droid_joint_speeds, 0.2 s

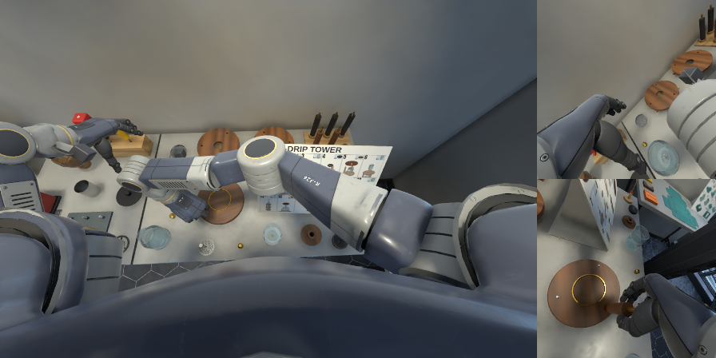R joints -52 68 -80 28 78 -96 -160, 284 232 133, 13 22 -97, -49 -83 -26, 21, tips 14 28 124, 24 65 125, 6 64 124, -10 40 65, -21 40 59. L joints 97 48 -67 115 66 -84 -15, 401 371 312, 5 -1 -100, -96 27 -6, 96, tips 15 12 123, 21 -106 124, 4 -106 125, -13 -107 122, -28 -104 102. Torso joints 709. Base. Head -3 66. Camera 92 1 767, 41 -2 -91, -5 -100 0

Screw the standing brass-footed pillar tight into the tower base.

[0.27, -0.07, 0.20, 0.13, 0.34, 0.31, 1.73, 0.95, 0.000, 0.007, -0.003, -0.002, -0.005, -0.001, 0.000, 0.000, 0.000, 0.000, -0.001, -0.006, 0.005, 0.000, -0.006, 0.00, -0.01, -0.01, 0.01, -0.01, 0.00, 0.00, 0.00, 0.000, 0.000, 0.000, 0.000, 0.000, 0.000, 0.000, 0.000, 0.000, 0.000, 0.000, 0.000, 0.000, 0.000, 0.000, 0.003, 0.000, 0.000, 0.00, 0.00, 0.00]
